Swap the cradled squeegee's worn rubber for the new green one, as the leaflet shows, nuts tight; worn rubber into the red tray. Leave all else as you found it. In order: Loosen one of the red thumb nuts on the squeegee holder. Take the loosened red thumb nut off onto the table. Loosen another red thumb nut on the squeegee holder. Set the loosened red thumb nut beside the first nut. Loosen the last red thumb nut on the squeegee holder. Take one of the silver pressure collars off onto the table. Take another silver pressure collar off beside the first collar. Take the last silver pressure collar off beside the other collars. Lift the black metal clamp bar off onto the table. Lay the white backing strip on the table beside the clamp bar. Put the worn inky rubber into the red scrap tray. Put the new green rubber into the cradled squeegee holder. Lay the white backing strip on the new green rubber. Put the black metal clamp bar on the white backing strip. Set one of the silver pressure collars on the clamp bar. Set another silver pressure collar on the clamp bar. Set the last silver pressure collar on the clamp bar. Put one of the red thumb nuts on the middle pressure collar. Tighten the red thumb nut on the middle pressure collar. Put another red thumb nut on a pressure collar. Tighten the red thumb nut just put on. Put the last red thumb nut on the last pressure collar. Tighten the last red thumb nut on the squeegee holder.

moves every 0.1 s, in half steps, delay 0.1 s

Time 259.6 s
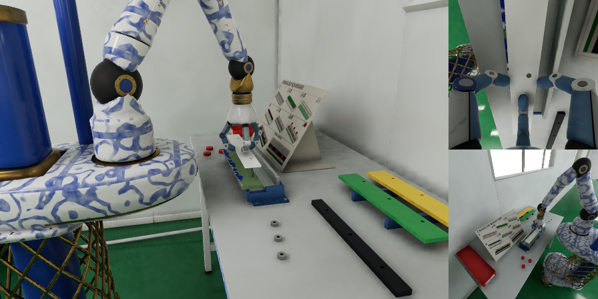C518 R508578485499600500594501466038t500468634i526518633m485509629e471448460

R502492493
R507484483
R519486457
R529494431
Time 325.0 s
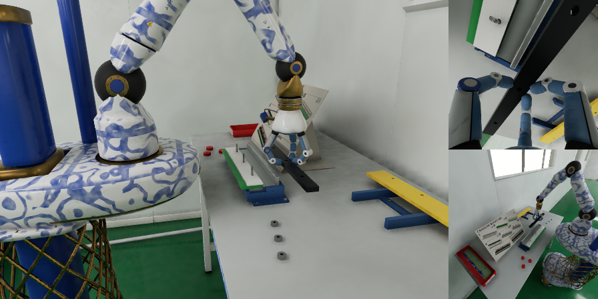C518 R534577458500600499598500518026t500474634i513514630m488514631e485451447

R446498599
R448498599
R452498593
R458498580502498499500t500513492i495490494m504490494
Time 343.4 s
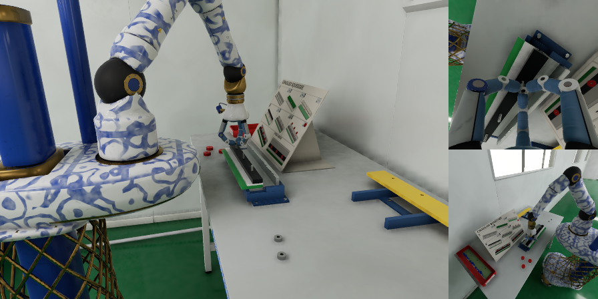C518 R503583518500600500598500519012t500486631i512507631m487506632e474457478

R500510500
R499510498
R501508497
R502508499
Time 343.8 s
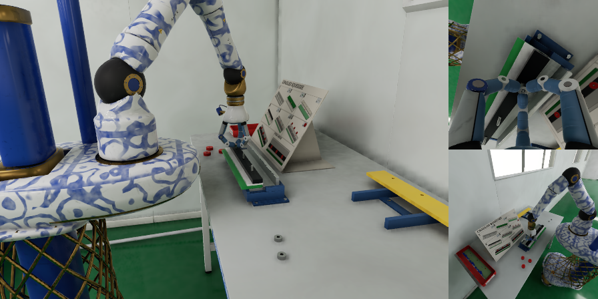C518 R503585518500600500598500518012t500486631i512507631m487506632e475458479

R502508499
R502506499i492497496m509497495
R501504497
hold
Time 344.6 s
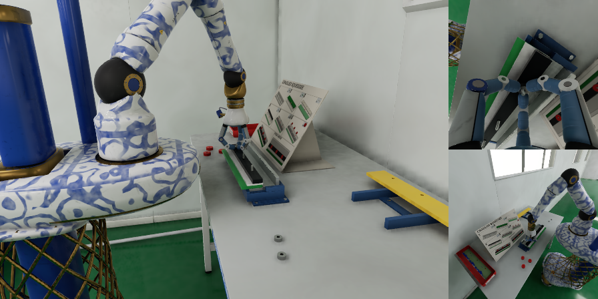C518 R503587518500600500598500519012t500486631i513507632m488507631e476459480

R500502500
R499502498
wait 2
R502502499
hold
R500500500
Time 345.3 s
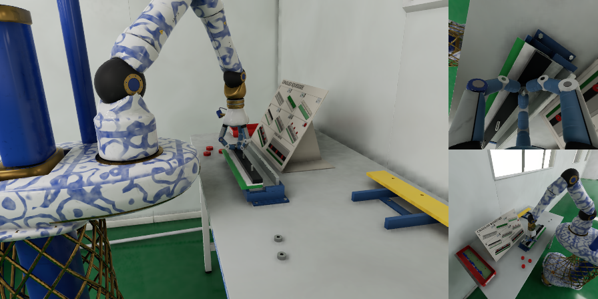C518 R503587518500600500598500518012t500486631i513507632m488507631e476459480

hold
hold
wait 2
Rm508495495
Ri491497495m507495495
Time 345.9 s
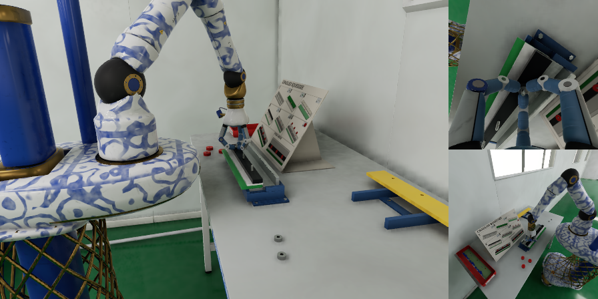C518 R503587518500600500598500518012t500486631i513507632m488507632e476459480

R502502499501502502500t500502499i496498498m504498498
R502502499501504502500t500499500i500500501m501500500
R501502497500506500500i501501500m500501500
R499502498500506500500t500499500i501501500m499501500
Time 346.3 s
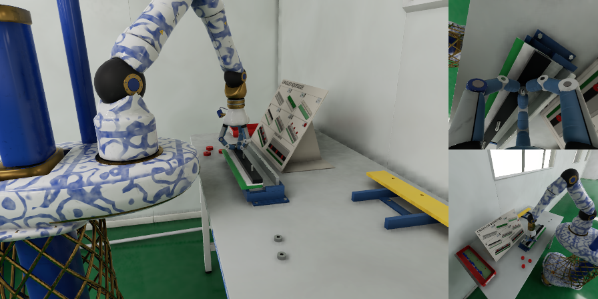C518 R503587518499600500599500517014t500484632i513506632m487507632e476459479

R500502500500506500500t500498500i502502500m498502500
Rt500497500i503502500m497502500
R500494500500504500500t500492500i507505500m493504500
R499480498t500491501i507506501m492505501
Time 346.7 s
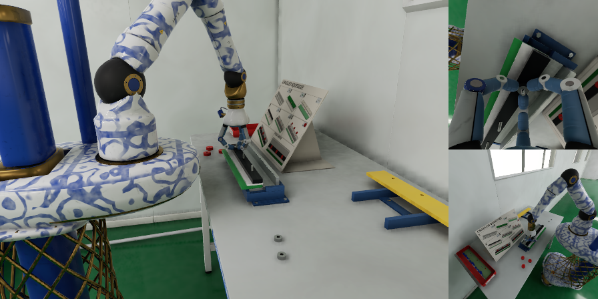C518 R503587518500600500599500513019t500482632i516508631m485509631e475459479

R502460487t500495501i504504501m495503501
R507444470t500500501i501501501m498501501
R510450444
R513470415t500501500
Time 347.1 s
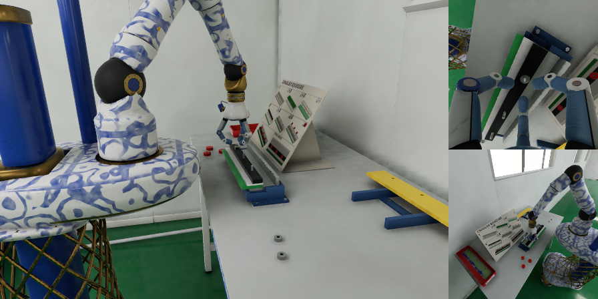C518 R504578514500600501599500512032t500476633i521513633m479512632e472452472

R517488397498500501500
R517496392
R517500392
R517500392
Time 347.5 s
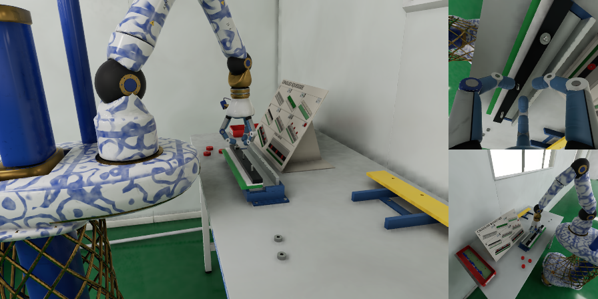C518 R508576493500600501599500512032t500476633i521512633m479512633e473447460

R519500390
R519500390
R517500392
R517500392
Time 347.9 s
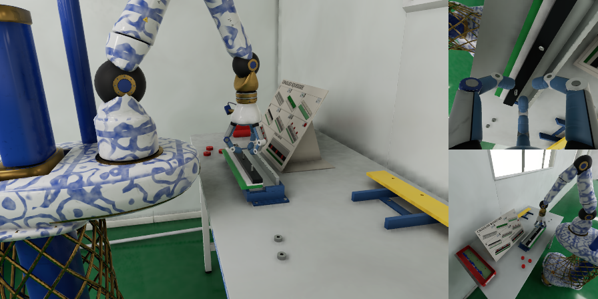C518 R512576470500600501599500512032t500476633i521512633m479512633e474444448

R517500392
R517500392
R517500392498500501500
R517500392
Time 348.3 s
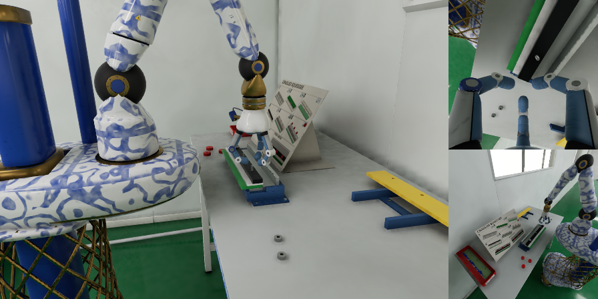C518 R515576447500600501599500512032t500476633i521512633m479512633e475444438

R517500392
R517500392
R517502392
R517510392
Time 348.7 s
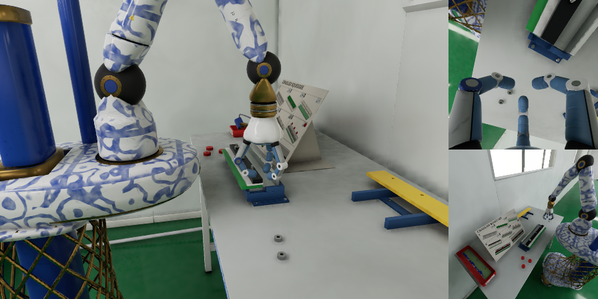C518 R519576424499600501599501512032t500476633i521512633m479512633e477445427

R515530404
R512556419
R510576444
R505584471
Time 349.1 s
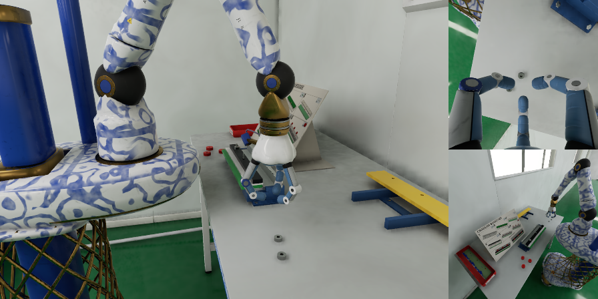C518 R522585405499600501599501512032t500476633i521512633m479512633e487453416

R501572491
R500550500
R500526500
hold
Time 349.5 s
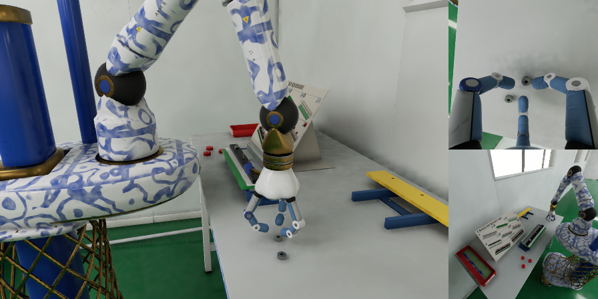C518 R523598402499600500599501512032t500476633i521512633m479512633e494461412

hold
R499500503
hold
R501504502
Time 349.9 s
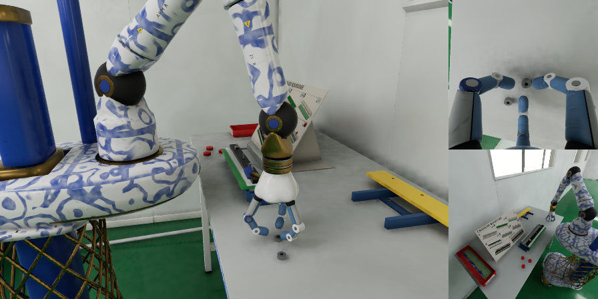C518 R523598402499600500599500512032t500476633i521512633m479512633e494461413

R503506501
R504508501
R502510499
R500510500
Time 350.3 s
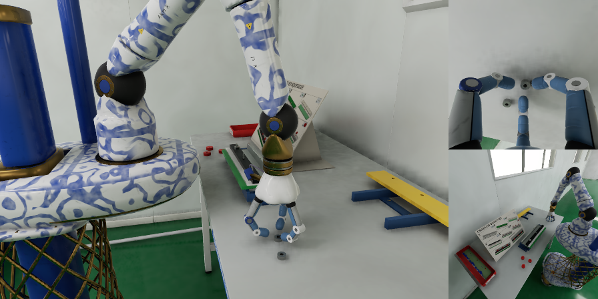C518 R523600402499600500599501512032t500476633i521512633m479512633e496462412

R503510501
R503510501
R500510500
R500510500
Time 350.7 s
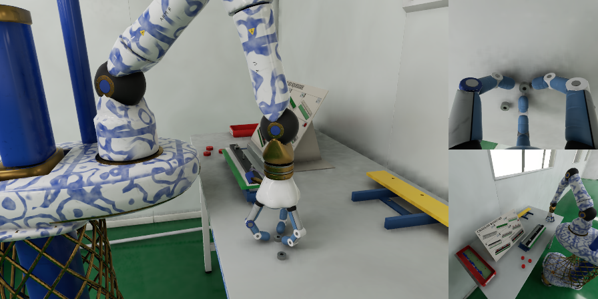C518 R523602402499600500599501512032t500476633i521512633m479512633e497464412

R500510500
R500500500m501500500
hold
hold
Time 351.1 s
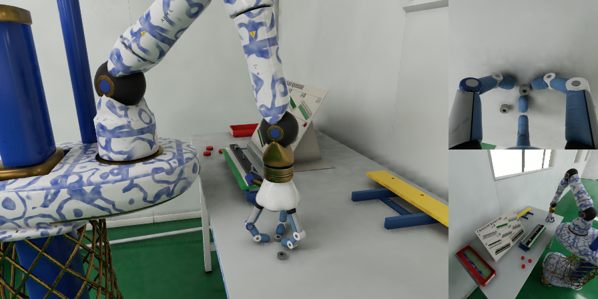C518 R523603402500600500599500512031t500477633i520512632m480512632e498464412

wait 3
Ri500499500
R500498500t500505500i496497500m504497500
hold
R500498500t500504500i496498500m504497500
Rt500504500i496498500m504498500
Ri496498500m504498500
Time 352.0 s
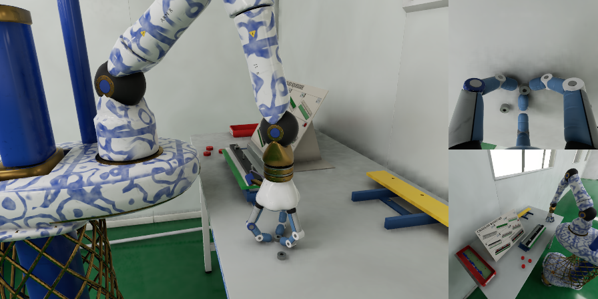C518 R523603402500600500599500512021t500481633i516509632m484509632e497464412

Rt500504500i496498500m504498500
Rt500504500i496498500m504497500
Rt500502500i500500499m500500499
Rt500501498i496498497m503498497
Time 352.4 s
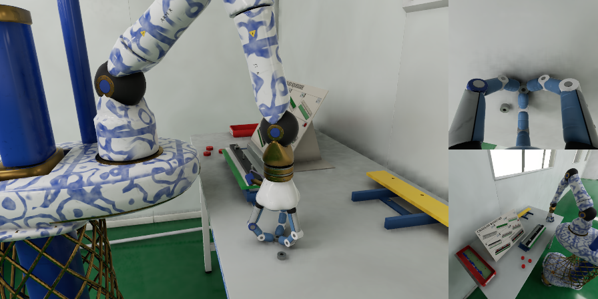C518 R523603402500600500599500512014t500485633i513508633m487507633e497464412

Rt500504496i493496495m507496495
Rt500506496i491495494m510495494
hold
R500498500t500505497
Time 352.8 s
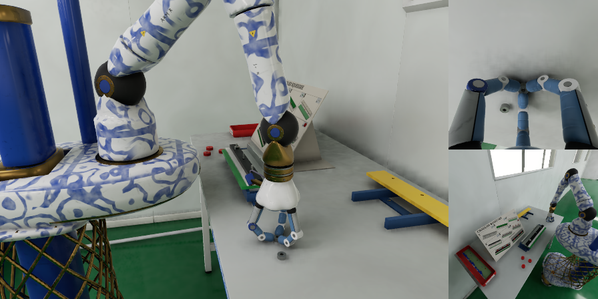C518 R523603402500600500599500512012t500486632i513507632m488507632e497464412

R500488500
R500474500
R500450500
R501426502
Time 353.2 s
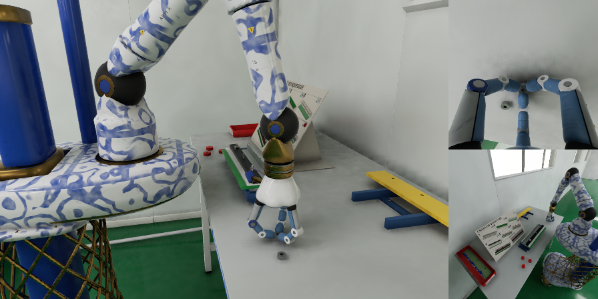C518 R523599402500600500599500512012t500486632i513507632m488507632e494460413

R497410510
R495406523
R493418551
R489438576
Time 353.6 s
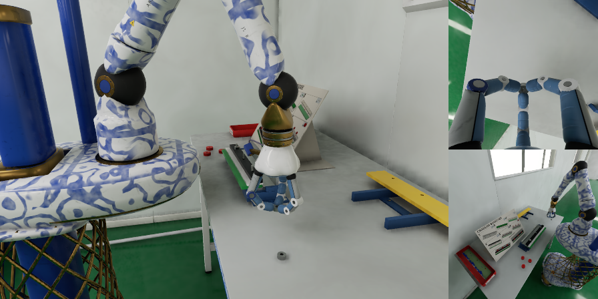C518 R523580406500600500599500512012t500486632i513507632m488507632e480448421

R484466594
R483486601
R482496606
R482498606
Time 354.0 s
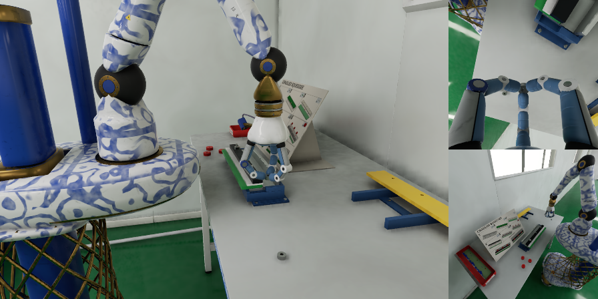C518 R519574426500600500599500512012t500486632i513507632m488507632e475443432

R481500604
R481500604
R482500606
R482500606
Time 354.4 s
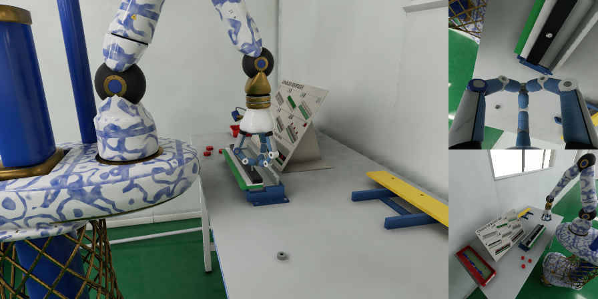C518 R515574448500600499599500512012t500486632i513507632m488507632e473443441

R481500604
R481500604502500499500
R482500606i491497494
R481500604
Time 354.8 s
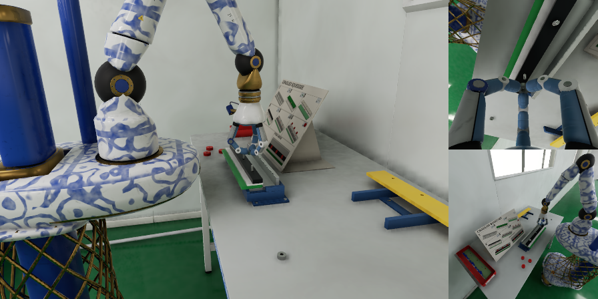C518 R511574470500600499599500512012t500486632i513507632m488507632e472444451

R484500594
R486502581
R489510555
R495516527
